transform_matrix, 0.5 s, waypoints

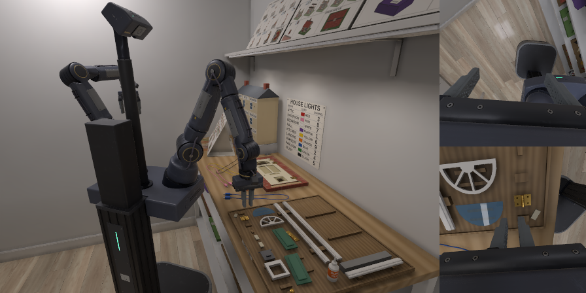R 4 -475 947, 1 0 -100, -57 82 0, 16. L 322 311 1231, 0 0 -100, 0 -100 0, 110. Base. Camera -807 -672 1471, 89 34 -32, 34 -94 -3
right matrix: -0.821 -0.571 0.008 0.004 -0.571 0.821 0.002 -0.475 -0.008 -0.003 -1.000 0.947; gripper: 0.016
left matrix: 1.000 0.000 -0.002 0.322 0.000 -1.000 0.000 0.311 -0.002 0.000 -1.000 1.231; gripper: 0.110
base: 0.000 0.000 0.000

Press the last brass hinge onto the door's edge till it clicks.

right matrix: -0.820 -0.573 0.000 -0.030 -0.573 0.820 -0.001 -0.473 0.001 0.000 -1.000 0.948
left matrix: 1.000 0.000 -0.002 0.322 0.000 -1.000 0.001 0.311 -0.002 -0.001 -1.000 1.231
